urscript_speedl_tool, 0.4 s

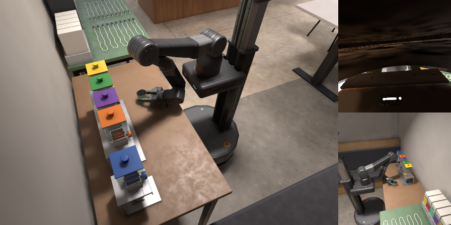R -172 881 885, -92 27 28, -29 -1 -96, 54. Base. Camera 912, -1 76 65, 100 1 0

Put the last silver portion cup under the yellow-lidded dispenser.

speedl(in_tool([-0.056, 0.026, 0.007, -0.10, 0.03, -0.01]), a=5)
rq_move(154)
set_base([0.000, 0.000, 0.000])
